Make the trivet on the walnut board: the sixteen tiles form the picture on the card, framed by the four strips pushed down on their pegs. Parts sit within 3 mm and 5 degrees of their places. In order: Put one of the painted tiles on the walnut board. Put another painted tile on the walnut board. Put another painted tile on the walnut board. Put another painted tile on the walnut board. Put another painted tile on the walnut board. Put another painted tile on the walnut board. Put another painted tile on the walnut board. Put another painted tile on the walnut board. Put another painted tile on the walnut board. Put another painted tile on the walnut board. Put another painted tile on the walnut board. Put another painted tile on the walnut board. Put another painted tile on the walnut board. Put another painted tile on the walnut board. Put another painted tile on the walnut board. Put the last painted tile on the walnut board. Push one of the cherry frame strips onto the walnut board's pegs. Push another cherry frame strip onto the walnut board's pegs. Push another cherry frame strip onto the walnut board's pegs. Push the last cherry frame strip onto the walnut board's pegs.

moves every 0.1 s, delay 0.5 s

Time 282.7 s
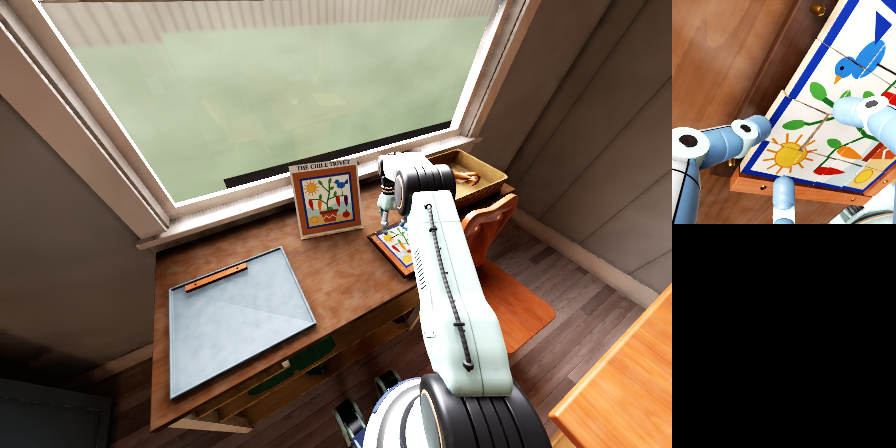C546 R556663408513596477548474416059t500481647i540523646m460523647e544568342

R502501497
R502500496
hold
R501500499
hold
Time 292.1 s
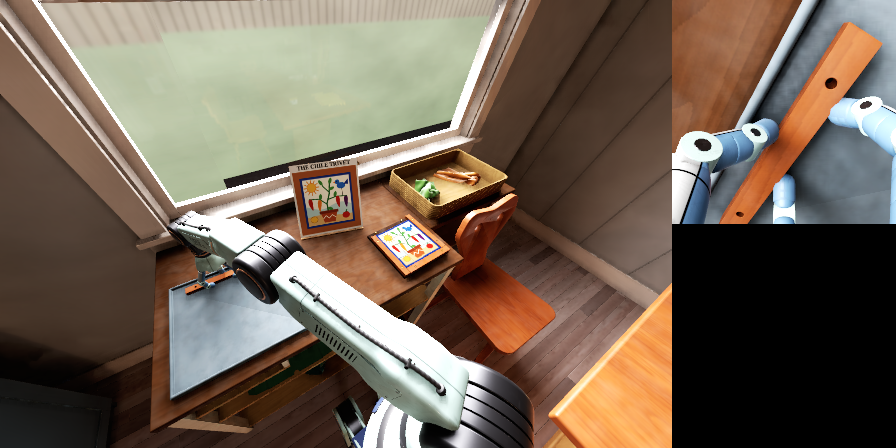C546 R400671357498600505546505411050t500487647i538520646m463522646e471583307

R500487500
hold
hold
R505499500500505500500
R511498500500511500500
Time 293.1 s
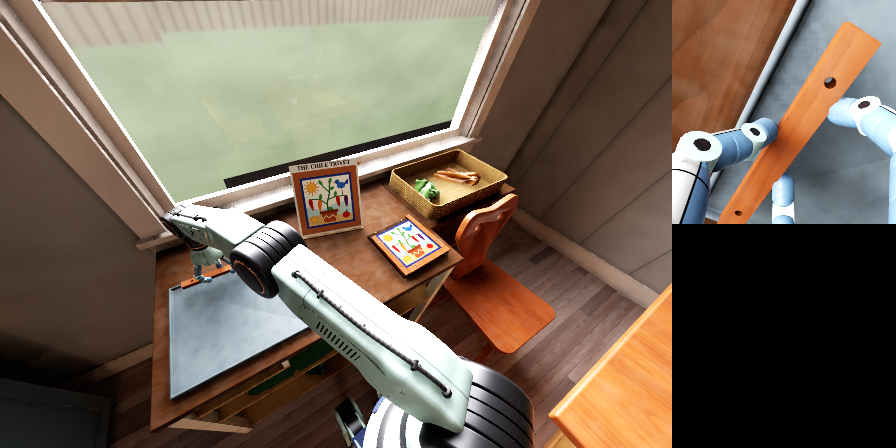C546 R402662357498600505539505408050t500486647i538520647m463521647e473574307

R556495499498552502500
R555496500498553502500
R554497501498551502500
R554498502498552502500
R554497504498553502500
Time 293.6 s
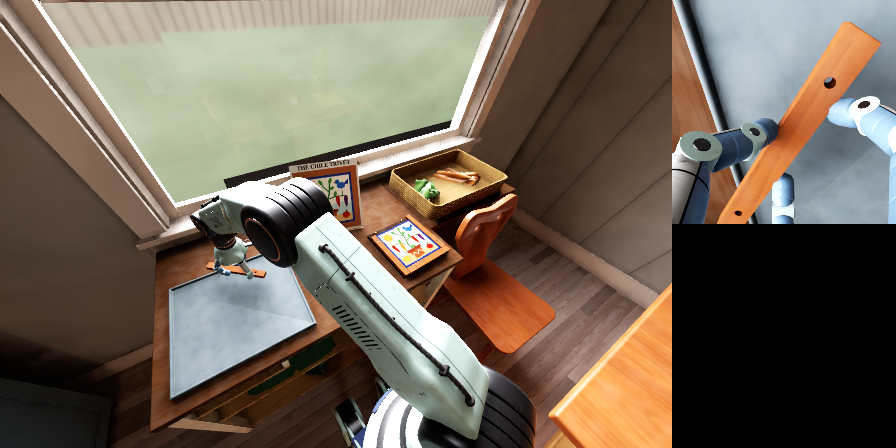C546 R426660356497600506464504407050t500486647i538520647m463521647e486550307

R552498506498553502500
R551498508498552502500
R551499509499552502500
R549499511499551502500
R549499513498552503500
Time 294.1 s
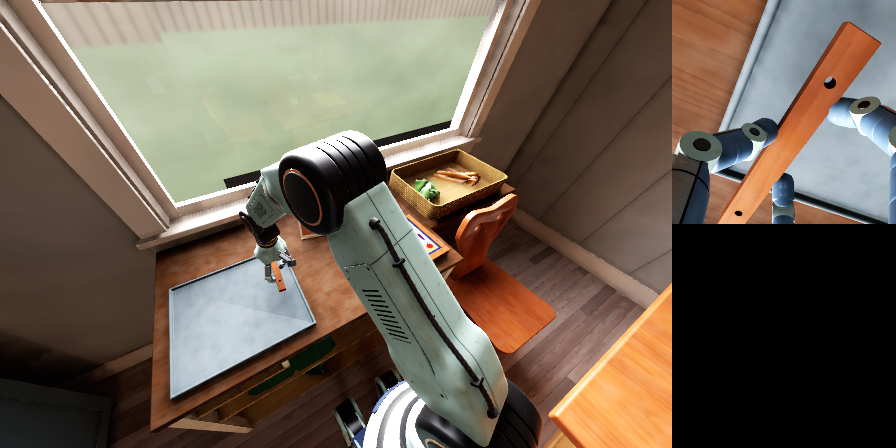C546 R453658356497600506405499469050t500486648i538520647m463521647e499537307

R548499515498552503500
R546500517499552503500
R544500519499552503500
R543501520498551503500
R543501522498551502500
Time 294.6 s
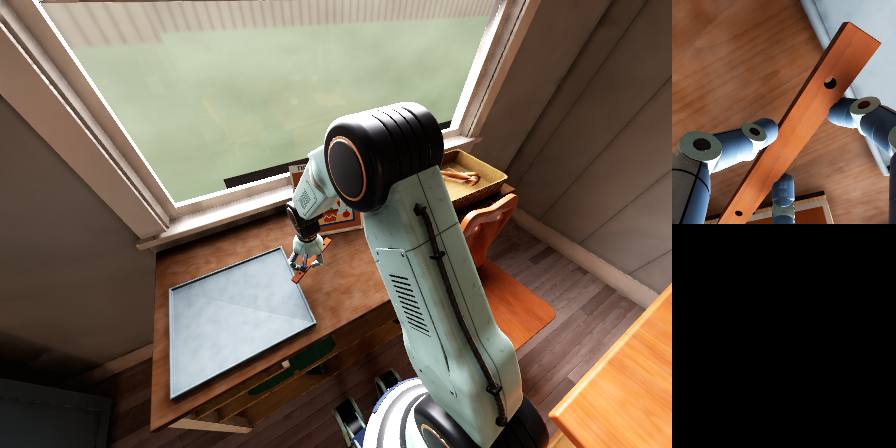C546 R481657361497600506423494563050t500486648i538520647m463521647e512529308

R543501525498552502500
R540501527499551503500
R540502528499551503500
R540502530499551503500
R539503531499551503500
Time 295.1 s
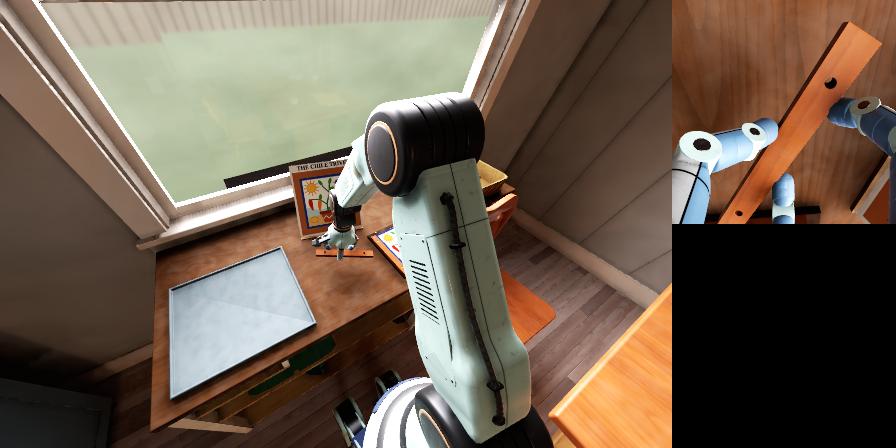C546 R509657372496600506522495597050t500486648i538520647m463521647e526529313

R538503533498552503500
R538503534498553503500
R537504535499552503500
R536504536499552503500
R535505536499551504500
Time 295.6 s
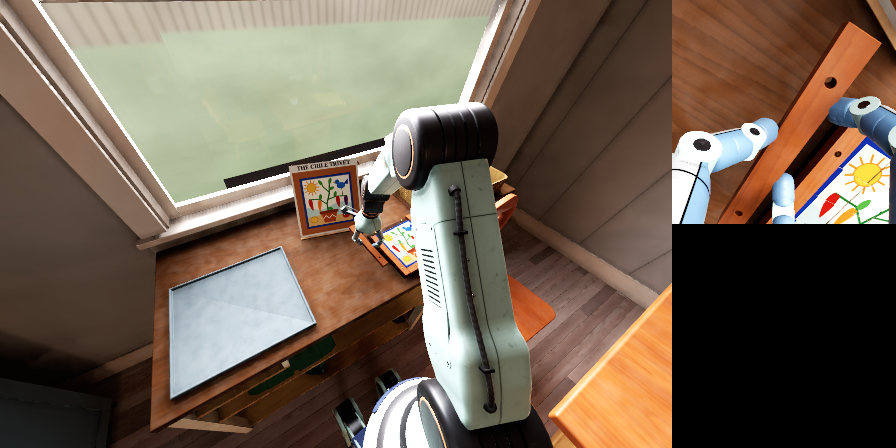C546 R531658388496600507593501537050t500486648i538520647m463521647e535534322

R529505530499542503500
R524504524499534502500
R516503517500524501500
R510502511501516501500
R506502507501509500500
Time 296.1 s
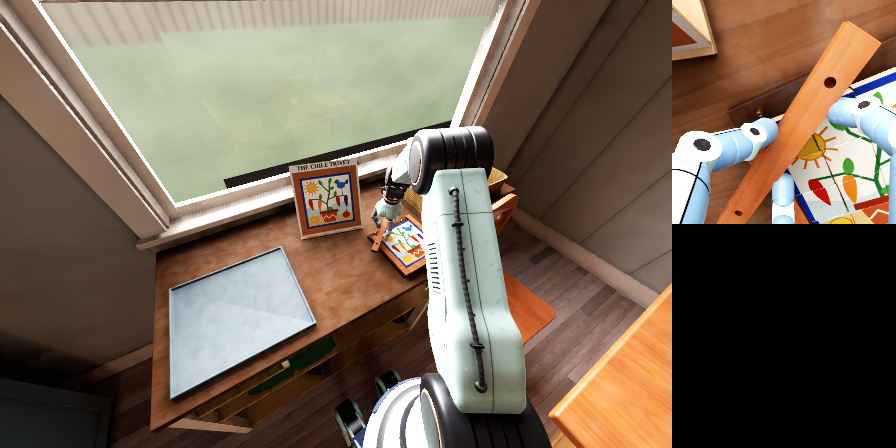C546 R551661407496600507581507443050t500486648i537520647m463521647e546547332

R503501504500505500500
hold
hold
hold
R500502500499499499500
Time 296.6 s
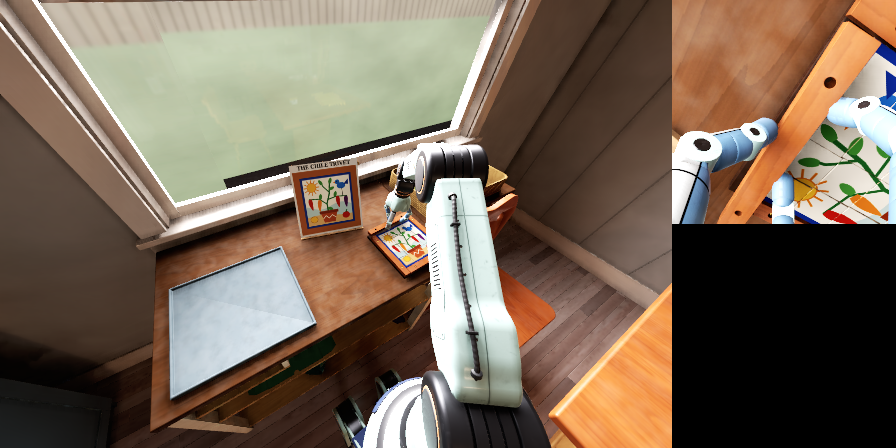C546 R560662415496600508551509414049t500486648i537520647m463521647e550554337

R501505500499499498500
R501506500499500499500
R500504500
R500502500
R500501500
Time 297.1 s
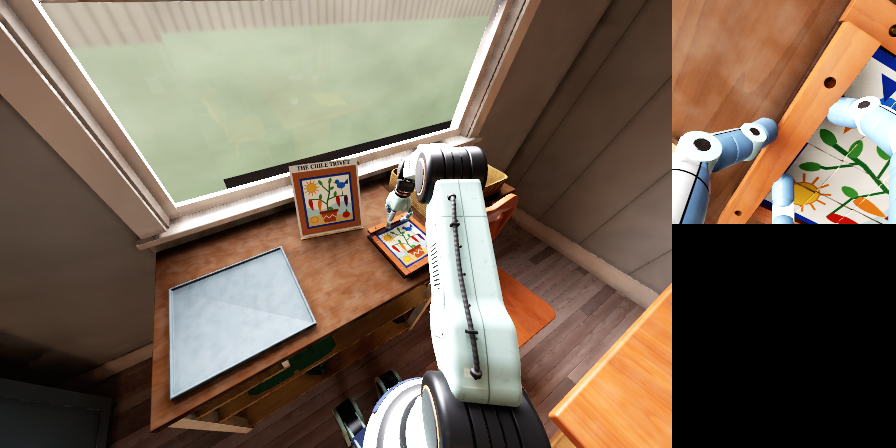C546 R560663416496600507549508413049t500486648i537520647m463521647e551555337

R500501500
R501501500
R501502500
R500502500
hold
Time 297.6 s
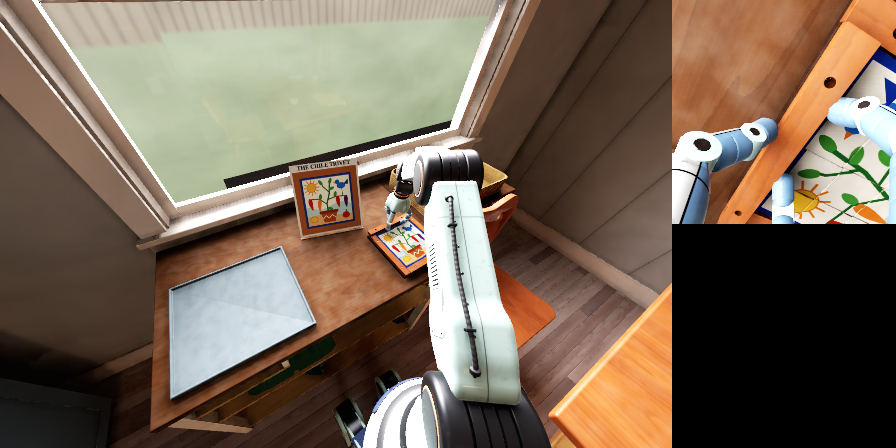C546 R561665416497600506549506413049t500486648i537520647m463521647e551557338

hold
hold
Rt500496499i506503500m494503500
Ri506504500m494504500
Rt500496499i507504500m493504500
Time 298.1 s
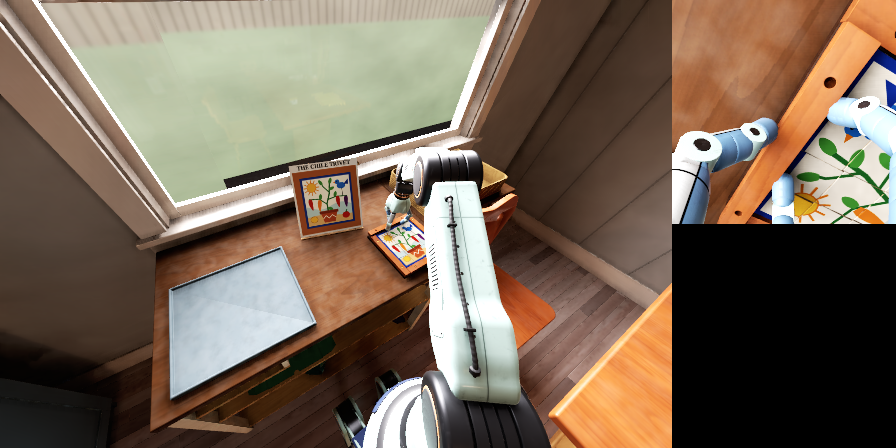C546 R561666416497600506549506413049t500486648i538520647m463521647e551558338

Rt500495500i503502500m496502500
Ri499500500m501500500
Rt500498500i497500500
Rt500501500m503499500
hold
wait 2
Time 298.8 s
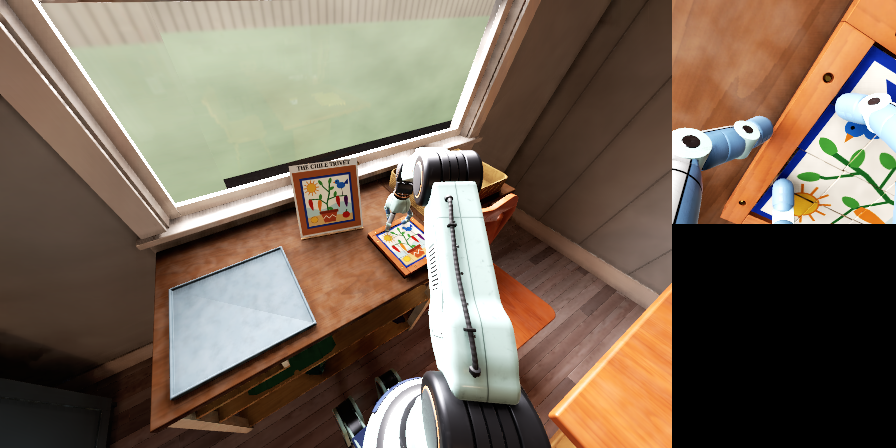C546 R561666416497600506549506413062t500482647i544523647m456524647e551558338

R500497500
R498494501
R488495504501500501500
R479499506502499501500
R483502505501499501500
R493504502
R500505500
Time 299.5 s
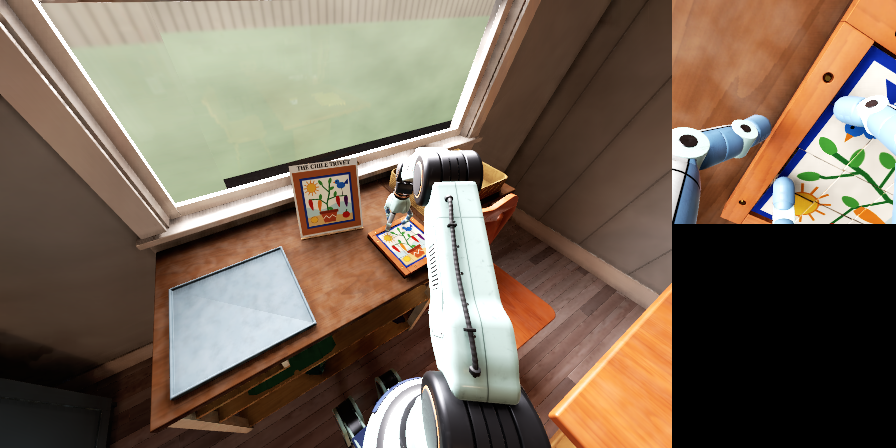C546 R561665416497600506549507413060t500481647i541524647m459524647e551558338

R501505500
hold
Rm502500500
hold
hold
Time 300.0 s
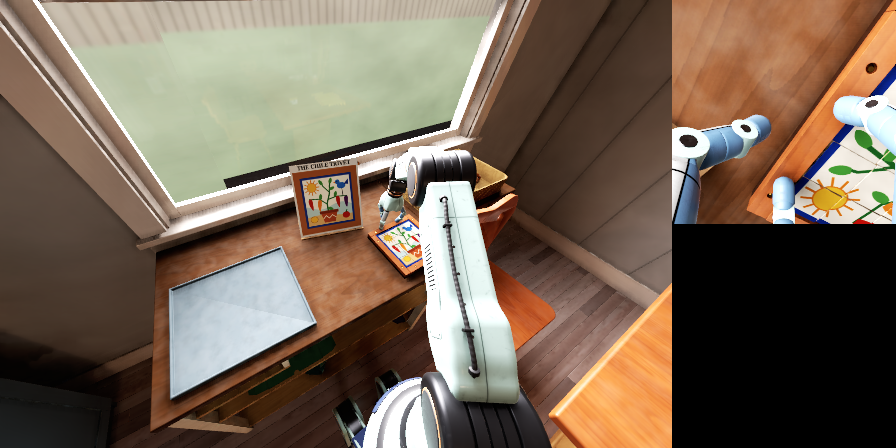C546 R554665418496600507550508414060t500481647i541524647m459524647e548558339

R500490499m501500500
R501477499m500500501
R505476499500502500500t500481500i508504500m491505500
R509482497500504500500t500471501i518510500m481511500
R516481494499507500500t500461501i527516500m473516500
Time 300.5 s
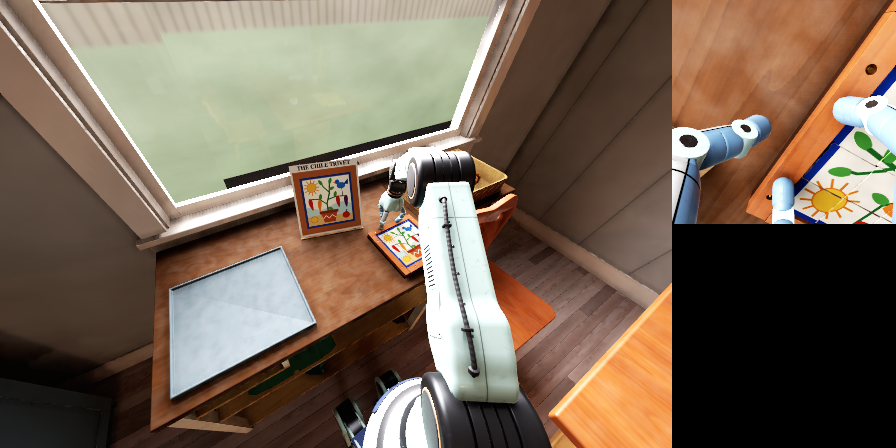C546 R554665418496600507550508414059t500481647i541523647m459523647e548559339

R525473491498510500500t500457499i524514499
R535465487497514500500t500466499m486508499
R542461485497517500500t500481499m495503499
R545461484497518499500t500492500
R544464484497517499500t500495499
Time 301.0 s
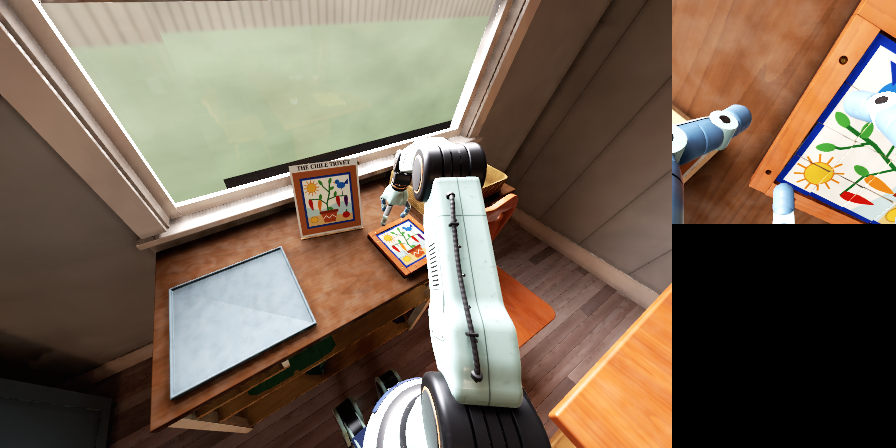C546 R557655417496600507546508411090t500460648i552529648m448530648e549553336

R537471487497515499500t500497499
R529479490497512499500t500499499
R521487493498508499500
R514493495499505499500
R507497497499503499500
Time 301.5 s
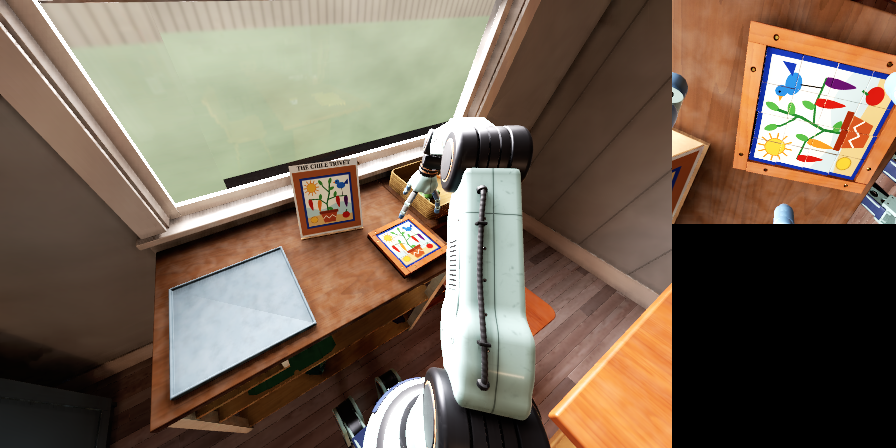C546 R578636409498600504518504402142t500420647i571541646m429541647e556543329

R504499499
R502500500
hold
R500500499500501500500
hold
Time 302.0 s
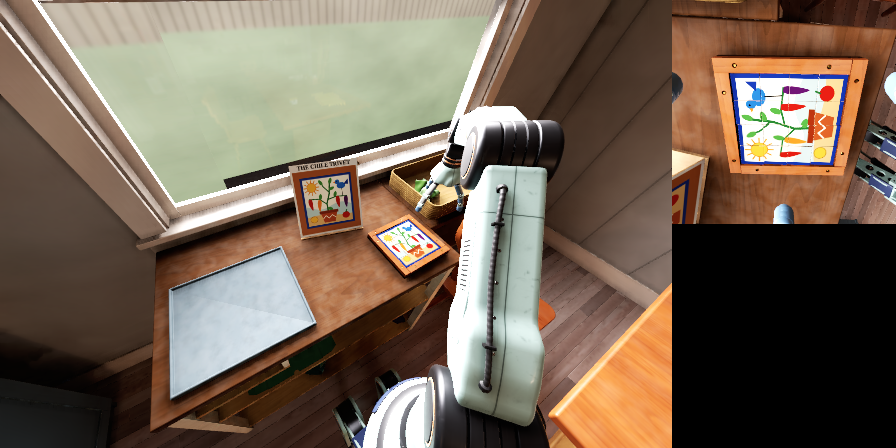C546 R591627404500600501500501400142t500418646i571541646m429541647e562539325

hold
hold
hold
hold
hold
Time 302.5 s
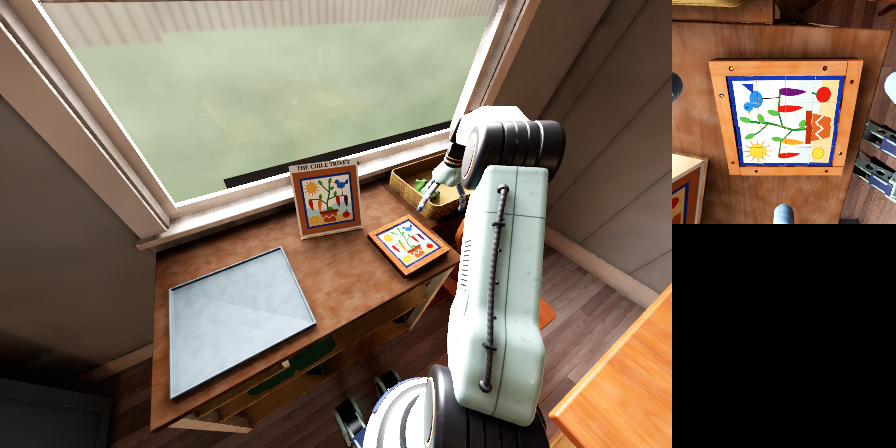C546 R592627404500600500499500400142t500418646i571541646m429541647e562539325

hold
hold
hold
hold
hold
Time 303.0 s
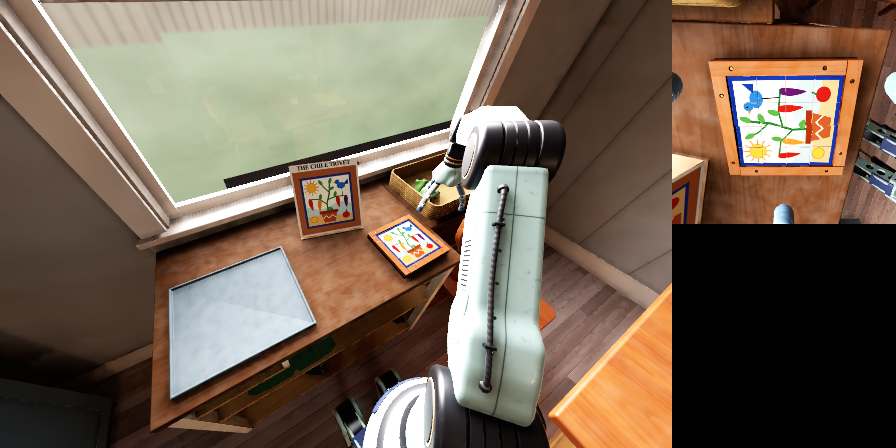C546 R592627404500600500499500400142t500418646i571541646m429541647e562539325

hold
hold
hold
hold
hold
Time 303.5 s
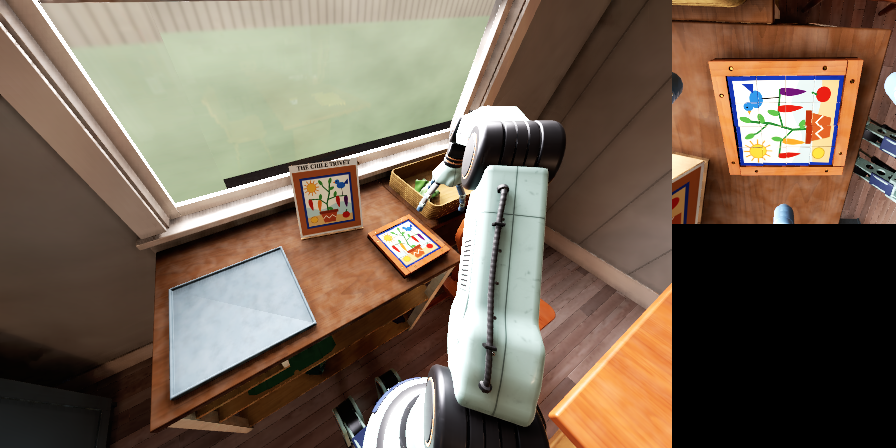C546 R592627404500600500499500400142t500418646i571541646m429541647e562539325

done
